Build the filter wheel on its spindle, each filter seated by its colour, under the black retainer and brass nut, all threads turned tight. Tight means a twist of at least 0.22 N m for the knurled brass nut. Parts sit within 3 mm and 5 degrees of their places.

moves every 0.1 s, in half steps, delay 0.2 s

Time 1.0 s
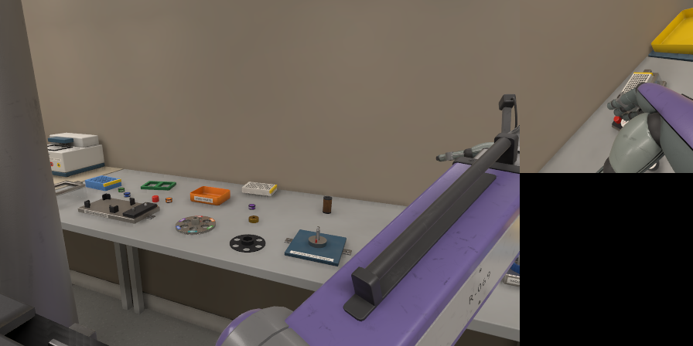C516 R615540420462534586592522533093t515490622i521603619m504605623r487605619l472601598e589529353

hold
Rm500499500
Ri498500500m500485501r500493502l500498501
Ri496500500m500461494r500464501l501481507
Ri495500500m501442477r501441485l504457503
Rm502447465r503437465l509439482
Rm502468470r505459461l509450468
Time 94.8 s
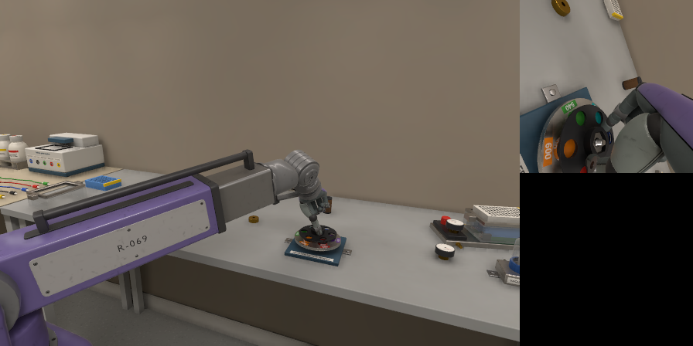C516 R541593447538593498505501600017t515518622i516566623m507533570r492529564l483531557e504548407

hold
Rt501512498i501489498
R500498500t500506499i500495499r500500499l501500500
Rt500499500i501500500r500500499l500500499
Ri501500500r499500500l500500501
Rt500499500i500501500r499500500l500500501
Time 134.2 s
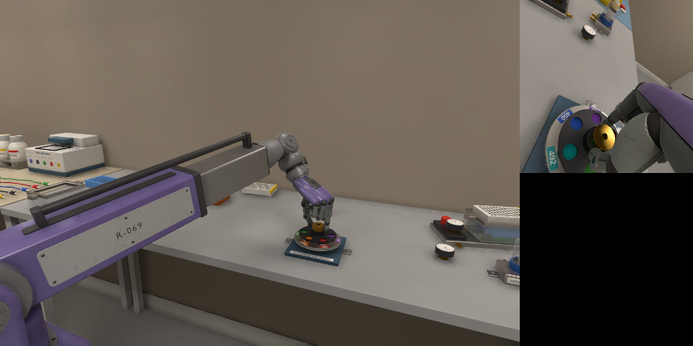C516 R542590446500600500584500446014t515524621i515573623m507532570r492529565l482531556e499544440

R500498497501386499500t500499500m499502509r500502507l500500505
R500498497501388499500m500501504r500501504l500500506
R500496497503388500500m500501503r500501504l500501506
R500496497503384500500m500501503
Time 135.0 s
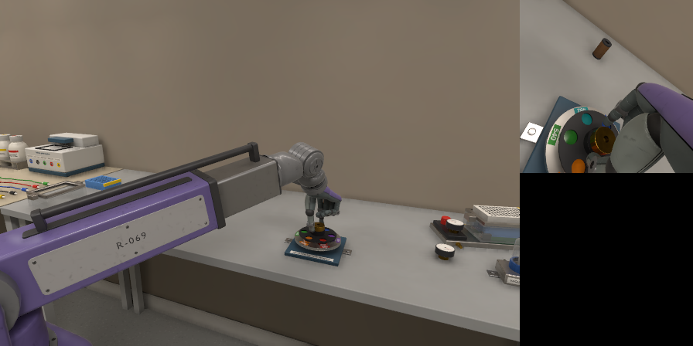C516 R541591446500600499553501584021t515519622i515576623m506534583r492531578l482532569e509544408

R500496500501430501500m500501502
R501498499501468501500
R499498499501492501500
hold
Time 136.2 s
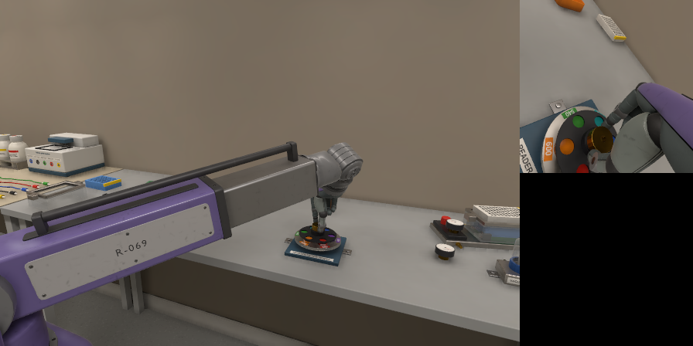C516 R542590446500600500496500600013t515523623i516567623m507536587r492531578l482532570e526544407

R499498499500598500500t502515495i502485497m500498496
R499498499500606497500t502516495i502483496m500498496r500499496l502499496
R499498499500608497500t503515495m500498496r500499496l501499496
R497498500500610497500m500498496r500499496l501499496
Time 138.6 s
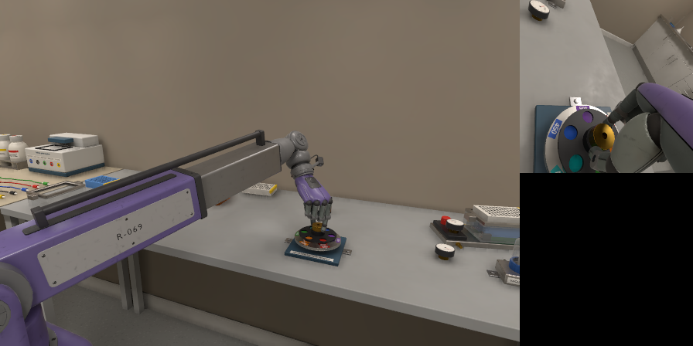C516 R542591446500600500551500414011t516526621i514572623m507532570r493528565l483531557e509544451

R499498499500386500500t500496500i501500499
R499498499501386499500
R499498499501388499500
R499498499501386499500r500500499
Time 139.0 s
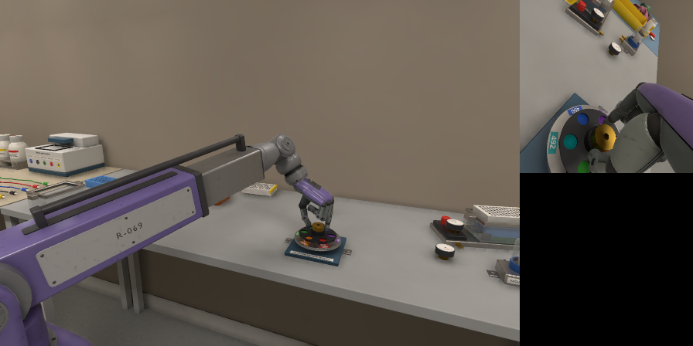C516 R542591446499600499596501473015t516523621i515573623m507532570r493529565l483531557e497544435

R500496497503388500500t500499501i500501501m500501507r499500503l500499504
R500496497503386500500t500498501i500502501m500502509r499501507l499500504
R500496497503386500500m500502509r499501506l499501509
R500498497503386500500m500501504l500501505
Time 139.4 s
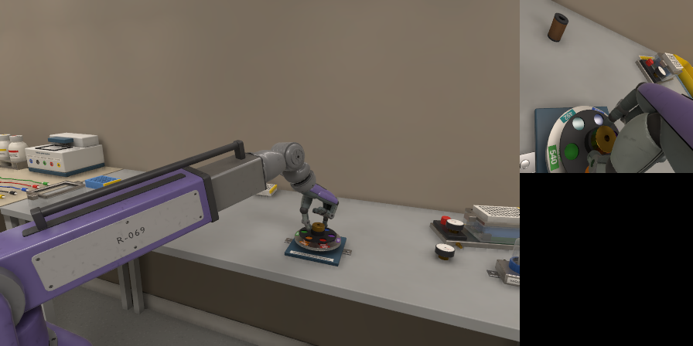C516 R542591446499600499587501549017t516521621i515574623m507533573r492529567l483531559e499545417

R501496499503386500500m499501503r500502507l500502507
R501496499503386500500m499501503r500500505l500501502
R501496499501394501500r500501504l500501502
R501498499501430501500m500501503r499501502l500500504
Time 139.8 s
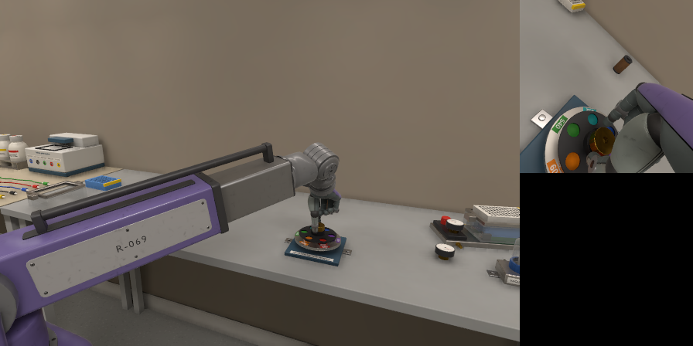C516 R542591446500600499526501597020t515520622i515575623m507534580r492531575l482532566e514544407

R501498499501470501500m500501503
Rm500501503
Rm500501503
hold
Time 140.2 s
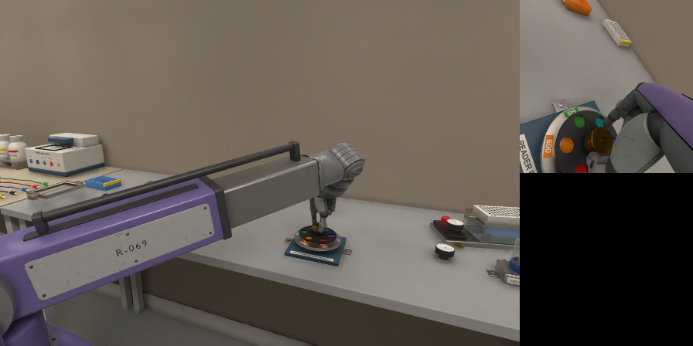C516 R542590446500600500486500599021t515520622i515575623m506536583r491532578l482532570e527544407

Rt500503500i500495500m500500502
R500498497500502500500t500507500i500491500
R500498497500506500500t499510500i500489499m500500501
R500498497500510500500t500501500i501489499
R499498499500524500500t500505499i500494499
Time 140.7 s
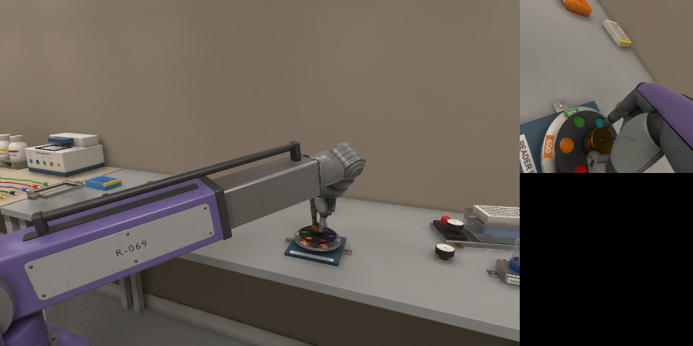C516 R542590446500600500486500599017t516522622i515571623m506536586r491532579l482532570e528544407

R500500500500546500500t502518494i503481496m500499497r501499496l501500498
R499500499500570500500t503526491i504475493m500498496l502499496
R499498499500588500500t504528489i505473491m500498496
R499498499499600499500t504530488i504470489m500498496r500499496l502499496
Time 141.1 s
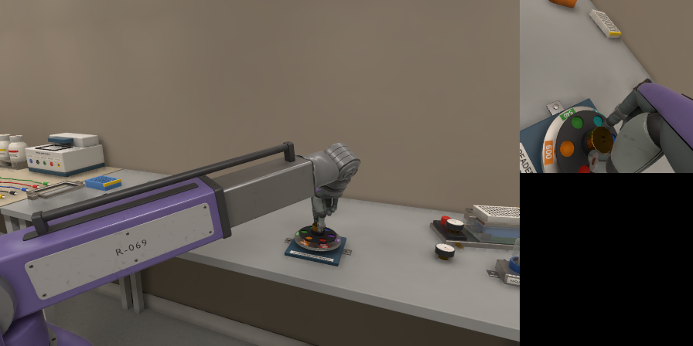C516 R542590446500600500504500600013t515524622i515566623m506536586r491532578l482532570e523544406

R497498500500604497500t507532486i502466487m500498496r500499496l501499496
R496498501500604497500t511532486m500499496r500499496l501499496
R499498499500604497500t512532486m500499496r500499496l501499496
R499498499499604499500t509531487m501499496r500499496
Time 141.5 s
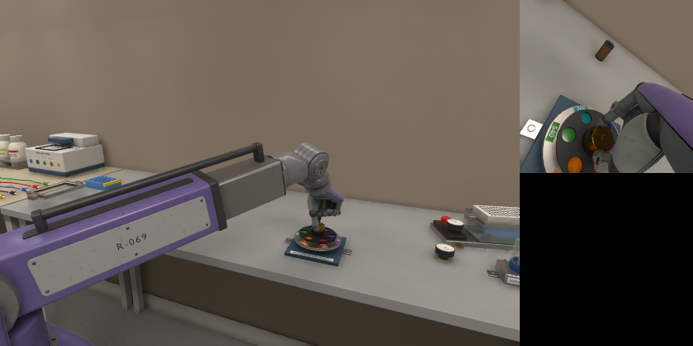C516 R542591446499600500565501576008t510526621i521565623m506533581r492530574l484531564e507544409

R499498499499604499500t505530487m501499496r500499496l500500498
R499498501499602499500m500499496r500499496l500500498
R497498500499604499500t503529487m500499496r500499496l500501499
R497498500499592501500
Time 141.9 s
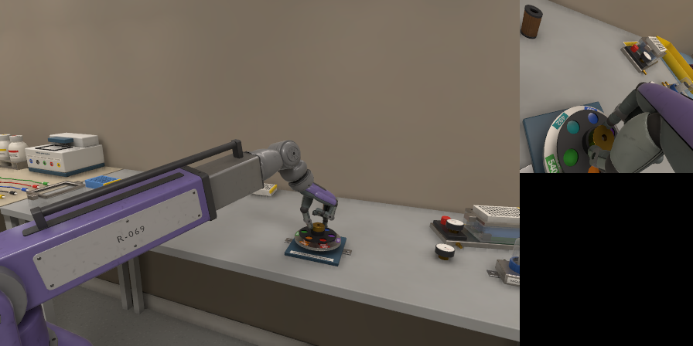C516 R542591446499600501599501514008t518527621i515567623m507532576r492529570l484530560e497545422

R499498501499572501500m500500497r500500496l500501499
R497498500499556501500
R497498500499548501500
R497498500499548501500t503529488i507464487m500501498r500500497
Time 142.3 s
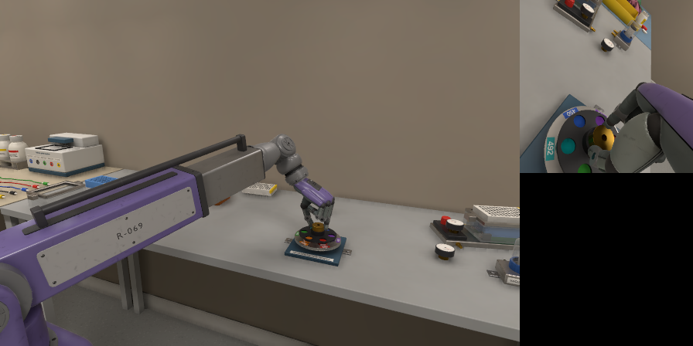C516 R542591446500600501588500452007t517527621i515567623m507531573r492528567l484530558e498544437

R496498501499548501500
R497498503499548501500
R497498503500548503500
R496498501500548503500t501528488i506465487
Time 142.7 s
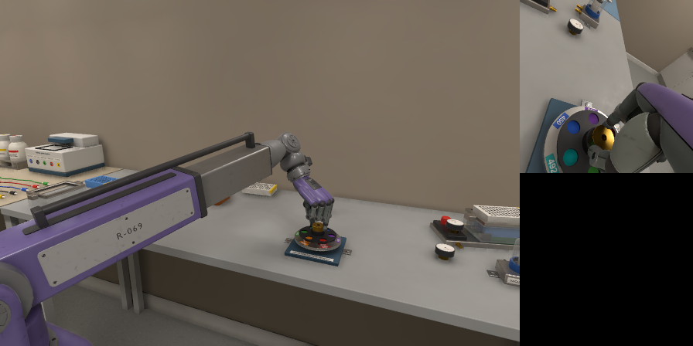C516 R542591445501600500567500426008t518527621i515567623m507532570r492528565l483531557e503544445

R496498501500548503500
R497498503500538503500
hold
hold
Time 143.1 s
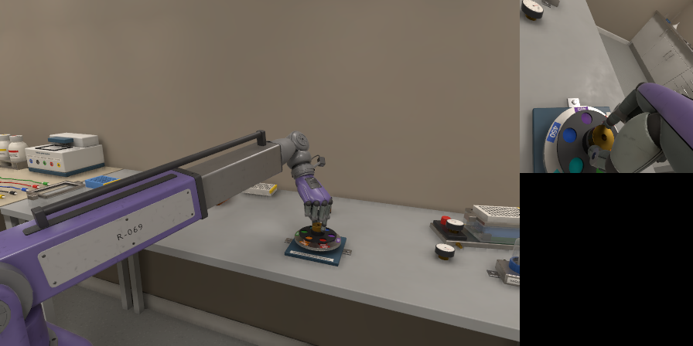C516 R542591445501600500538500408008t517527621i516567623m507533570r492528564l483531557e510544452

hold
R499498499500500500500
hold
Ri505464486
hold
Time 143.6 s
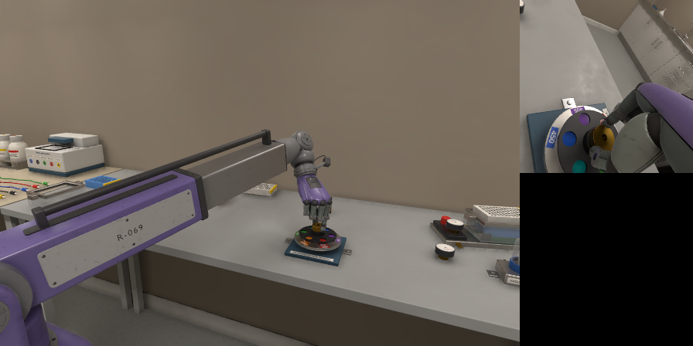C516 R542591445501600500530500405008t516527621i517567623m507533570r493528564l483531557e512544453

R499498499500500500500
hold
hold
hold
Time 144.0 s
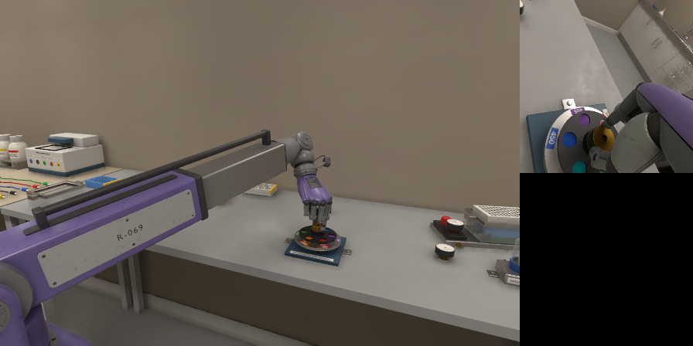C516 R543591445502600500530499405008t516527621i516567623m507533570r493528564l483531557e512544453

R497498500501498501500t503521493i504475493
R496498501500492503500t501506499i501493499r500500499l501500500
R497498503500474503500t500499500i499500500r500500499l499500500
R499498501501452501500i499500500r499500500l500500501
R497498500501424501500t499498500i500499500r499500500l500500501
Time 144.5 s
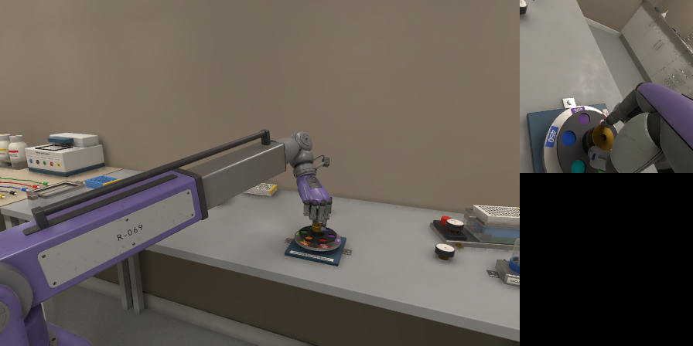C516 R542591445500600500534500406009t517527621i516568623m507533570r493528564l483531557e512544453

R497498500500400500500i501499500r500500501l501500500
R497498500501390499500t499496500i500501500r501500500
R499498499501388499500t499494500i500505500m500500503r500500503l500500502
R499500499501386499500i500505499m500501510r500500505l500501509
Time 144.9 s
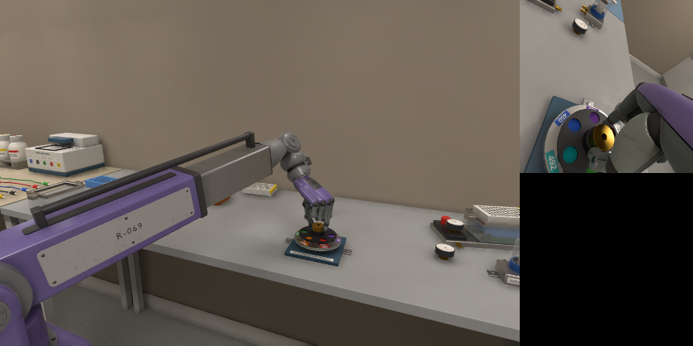C516 R542591446499600500579501438012t516525621i515571623m507533570r492528565l483531557e503544444

R500498497501384499500i500505499m500501507r499502509l500500507
R500498497501386499500i500501500m499503511l500501509
R500498497503388497500r499501504l500501506
R500498497504386499500m499502507r499501503l500501506
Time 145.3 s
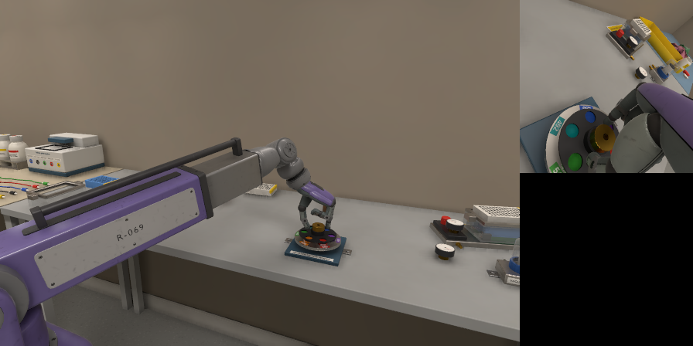C516 R542591446499600499599501513021t515519621i515576623m507533578r492529572l483531564e496545425

R501496499503386500500t500500501m500501504r499501503l500501502
R501496499503386500500r500501502l500501502
R501498499503388500500m500501502l500501502
R503498497503388500500
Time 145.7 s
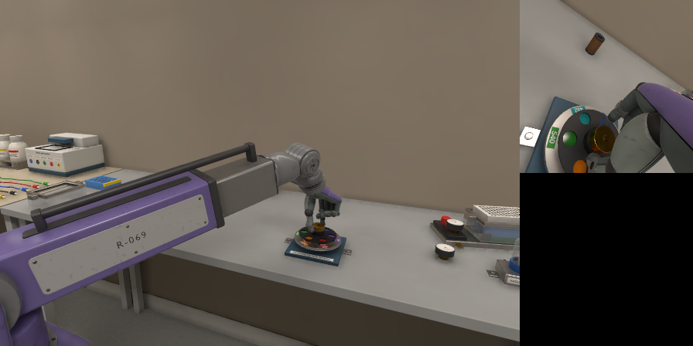C516 R542591446500600499561501579022t515519622i515576623m506536585r491531577l482532569e505545410

R501498499501394501500
R501498499501430501500
R500498497
R499498499501494501500
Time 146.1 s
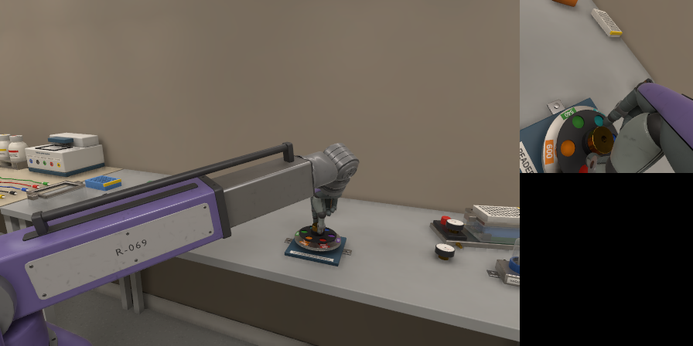C516 R542591446501600499491501600022t515519622i515575623m506536587r492531578l482532570e524544407

R499498499
hold
R499498499500502500500t500504500i500492500
R499498499500504500500t500507499i500489499
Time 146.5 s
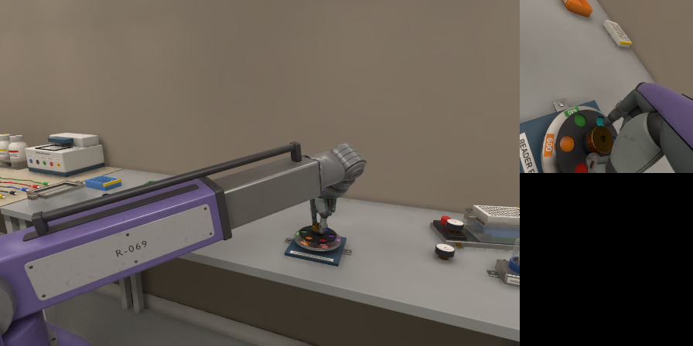C516 R542591446500600500485500599022t515519622i515575623m506536587r492531578l482532570e528544407

R500498500500506500500t500510500i501487499
R501500499500508500500t500511500
R500498497500520500500t500505498i501494499
R499498499500540500500t501518494i502481496m500498496r500499496l501499498
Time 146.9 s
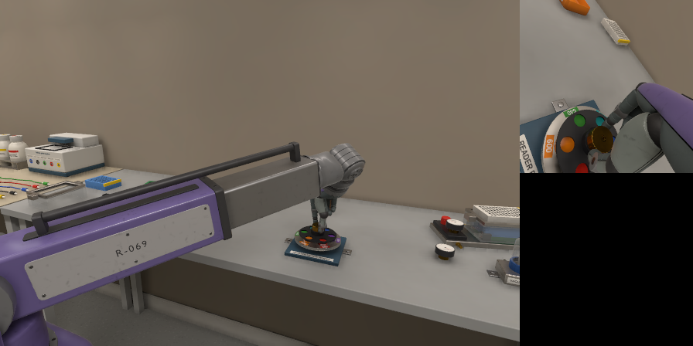C516 R542591446500600500488500599014t515524622i515568623m506536587r492531578l482532570e527544407

R499500499500554500500t503529487i505469489l501499496
R499498499500558500500t505532486i506466487m500498496r500499496l502499496
R499498499500560500500t506535485i507464486m500498496r500499496l502499496
R499498499499560499500m500498496r500499496l502500496
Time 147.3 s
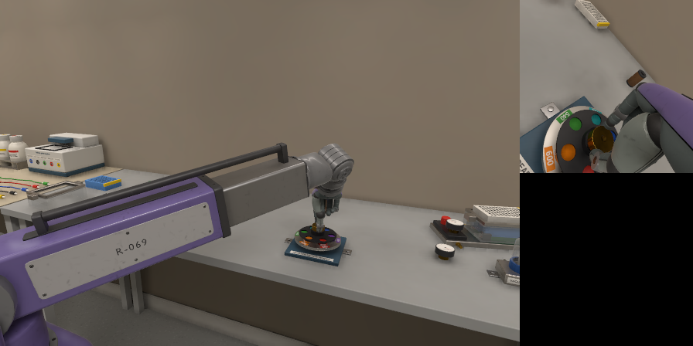C516 R542591446499600500517500599010t514526622i515566623m506535583r492531575l482531567e521544406

R499498499500560497500m500499496r500499496l501499496
R499498499500560497500m501499496r500499496l501499496
R499498499500560500500m501499496r500499496l500499496
R499498499500558500500t507534485m500499496r500499496
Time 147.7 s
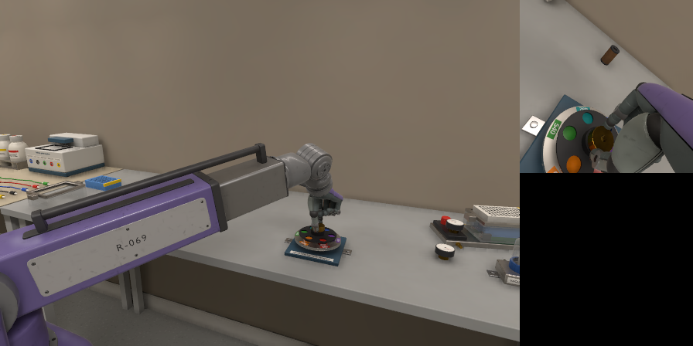C516 R542591446500600500556500583009t513526622i515566623m506533579r492529572l484530562e510545407

R499498499500558500500m500499496r500499496
R499498499499560499500m500499496r500500496l500501499
R499498499499560499500
R497498500499560499500m500500497r500500497l500501499
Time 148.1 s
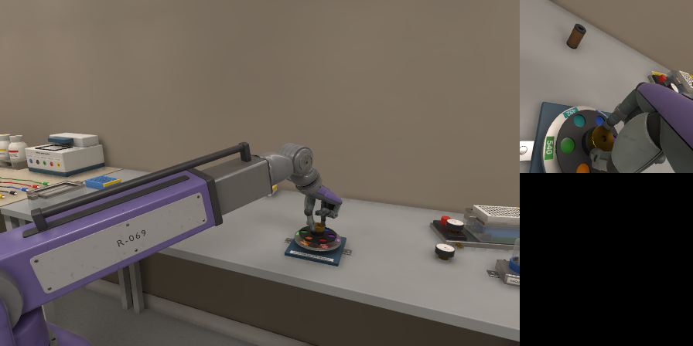C516 R542591446499600501584500554008t514526622i515566623m507532575r492528568l483530558e502545412

R497498500500560500500
R497498500500560500500m500501498r500500497
R497498500499560501500
R497498500499560501500
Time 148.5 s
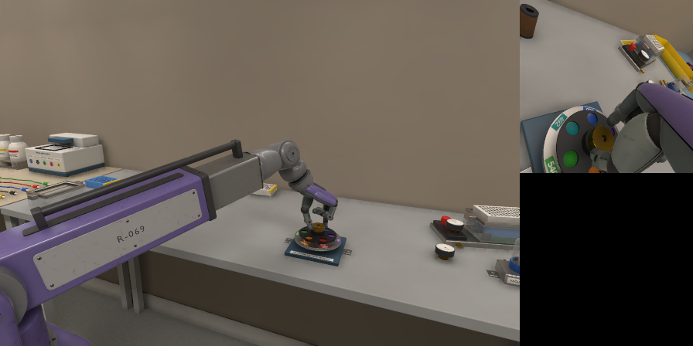C516 R542591446500600501599500515008t513526622i515566623m507532572r492528565l483531557e497545420

R497498500499560501500
R497498500500560500500
R497498500499560501500
R497498500499560501500t510533485m500500499
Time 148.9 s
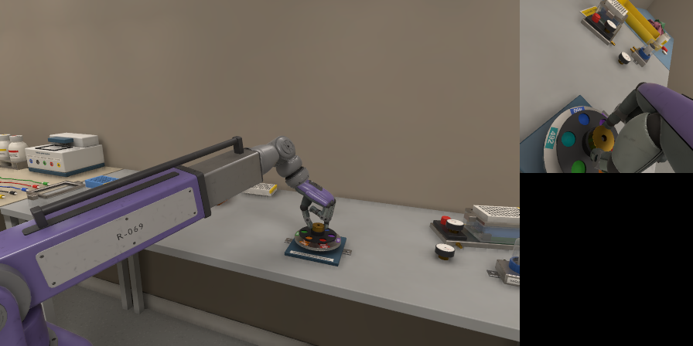C516 R542591446500600501597500474008t513527622i515567623m507533571r492528564l483531557e496545430

R497498500499560501500
R497498500499560501500
R497498500499560501500
R496498501499560501500
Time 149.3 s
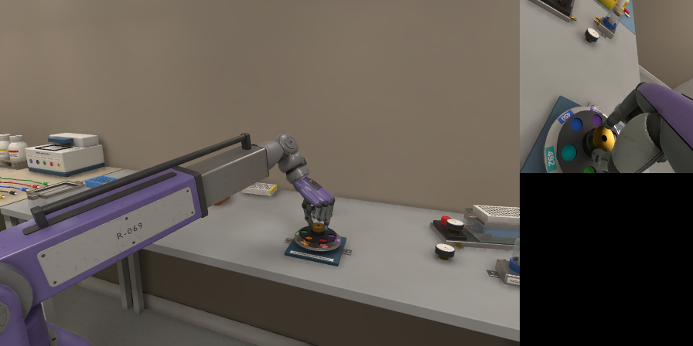C516 R543591445501600501578500437008t512527621i515566623m507533570r492528564l483531557e500544441

R496498501499554501500
R496498501500538503500t514533485
R496496501500526503500
R499498499500498500500t517533485
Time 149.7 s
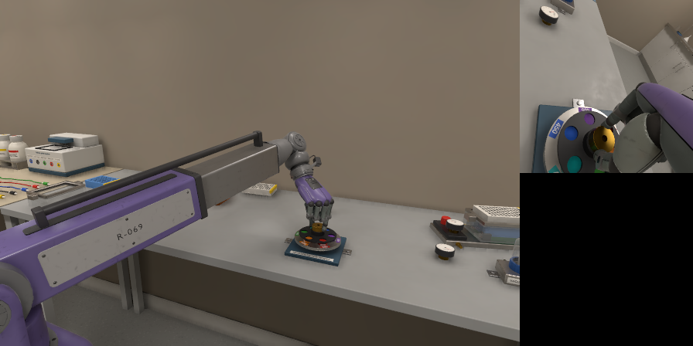C516 R543591445501600500549499413007t508527621i516566623m507533570r492528564l483531557e507544449

hold
hold
Rt516534484i506465487
hold
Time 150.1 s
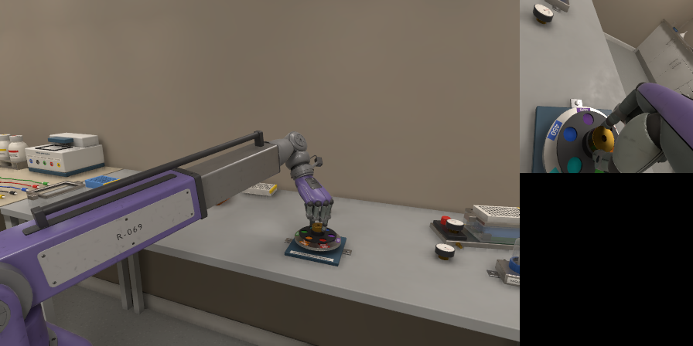C516 R543591445501600500549499413008t510527621i516566623m507533570r492528564l483531557e508544450

Rt513528489i504471491
R499498501500500500500t506511497i501489498r500500499
R497498500500498500500t500499500i501500500r499500500
R499498501500498500500i500501500r499500500
Rt500499500r500500499
R499498499i499500500r501500500
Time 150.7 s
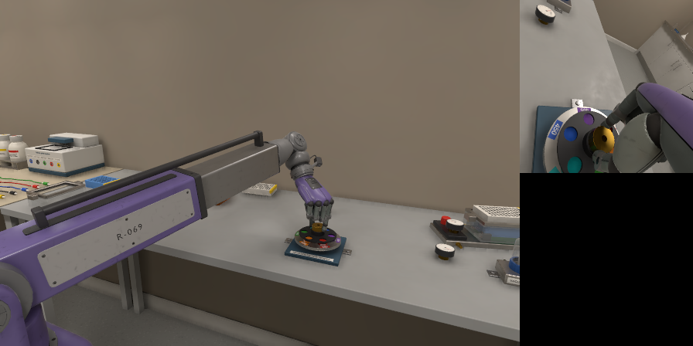C516 R543591445501600500550499413010t510525622i516568623m507533570r492528565l483531557e508544450

Rt501497500i500501500
Rt502494500i500505500m500500503r500500503l500500502
Rt503494500i499508499m500499507r499501506l500500508
Rt503496500i499506499m499502508l500500506
Rt503499500i499502499m499501509l500501509
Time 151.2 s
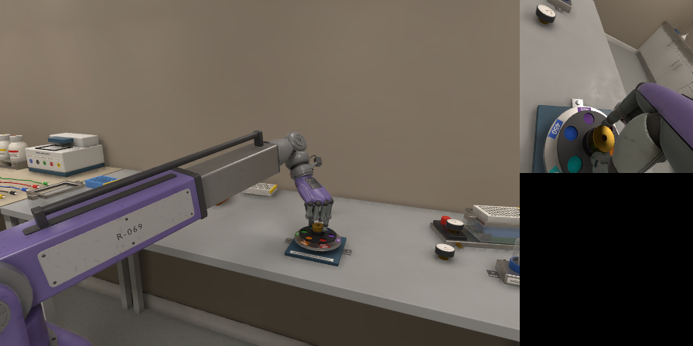C516 R542591445501600500550499413016t511521622i516572623m507533571r493528566l483531558e508544450

Rm499504510r499502505
R499488499500498500500t502500500i499500500r499502505l500501506
R499468499500496500500t501496500i500504500m500502506r500501503l500501505
R499456499500488503500t501493500i500507500r500501502l500501502
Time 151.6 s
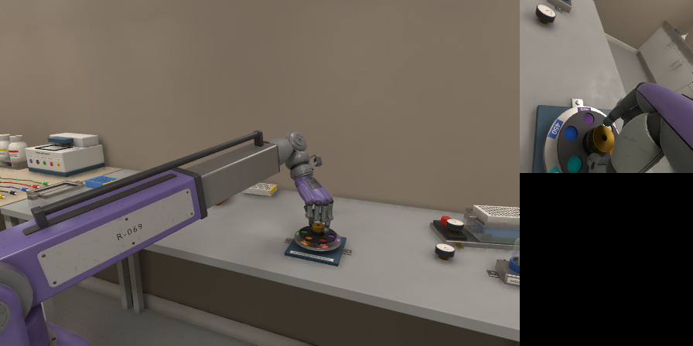C516 R542591445501600500550499413021t514519622i515576622m506535583r492530574l482531566e508544450

R500460497497476506500r500500501l500501502
R499468496495466507500r500500501l500501502
R497474497494462505500
R497476497496462504500
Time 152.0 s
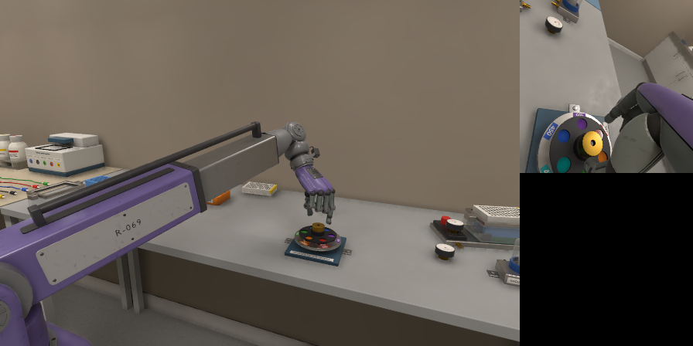C516 R542583445498600498560500420031t515513622i515582623m506536587r491531578l482532569e507538449

R497478497496462504500
R496478496494462505500
R494478497494462505500
R494478497494462505500
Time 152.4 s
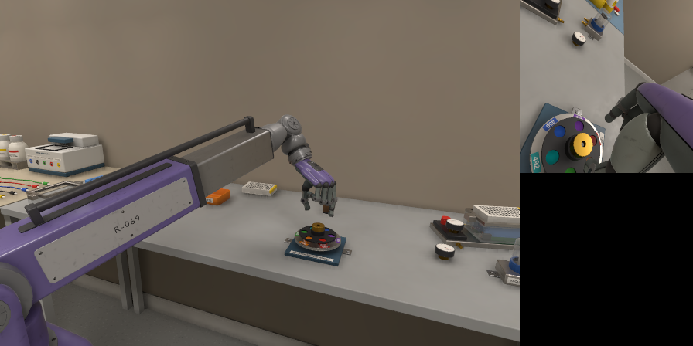C516 R542579445496600494579500439032t515512622i515583623m506536587r491531578l482532570e503534445

R494480497494462503500
R495480494494464503500
R495478494493464501500
R492478494493464501500
